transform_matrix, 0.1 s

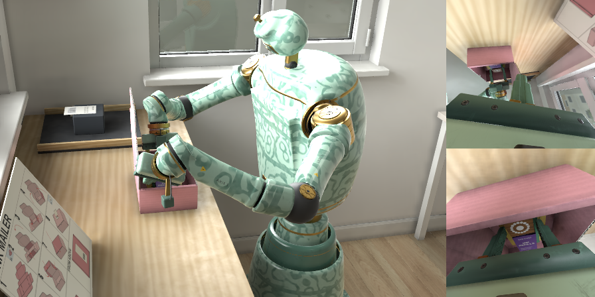R 487 -74 41, 5 40 -91, -99 13 0, 62. L 592 208 187, 16 -74 -66, 92 -13 36, 0. Base. Camera 827 1313 839, -33 -83 -45, -94 35 4
right matrix: -0.122 -0.991 0.053 0.487 -0.905 0.133 0.404 -0.074 -0.407 0.001 -0.913 0.041; gripper: 0.062
left matrix: 0.352 0.923 0.156 0.592 0.666 -0.129 -0.735 0.208 -0.658 0.363 -0.660 0.187; gripper: 0.000
base: 0.000 0.000 0.000

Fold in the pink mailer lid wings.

right matrix: -0.122 -0.991 0.053 0.488 -0.905 0.133 0.404 -0.074 -0.407 0.001 -0.913 0.051
left matrix: 0.352 0.923 0.156 0.592 0.666 -0.130 -0.735 0.208 -0.658 0.363 -0.660 0.187
